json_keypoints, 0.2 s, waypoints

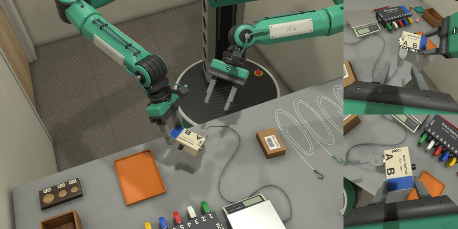R 670 -357 119, 43 19 -88, 78 -57 26, 60. L 612 -216 155, 56 -48 -68, -56 -82 12, 52. Camera 1319 -410 1002, -63 5 -77, 17 98 -7
{"right": {"points": [618.6, -380.0, 225.1, 638.6, -334.7, 108.8, 701.0, -380.2, 129.2]}, "left": {"points": [544.9, -157.4, 236.4, 591.4, -244.9, 159.8, 631.9, -186.3, 151.0]}}

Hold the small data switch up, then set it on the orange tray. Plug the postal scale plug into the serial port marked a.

{"right": {"points": [622.1, -423.0, 204.0, 653.2, -375.4, 92.6, 699.7, -426.1, 106.0]}, "left": {"points": [545.3, -158.0, 236.1, 591.7, -245.6, 159.5, 632.2, -186.9, 150.7]}}
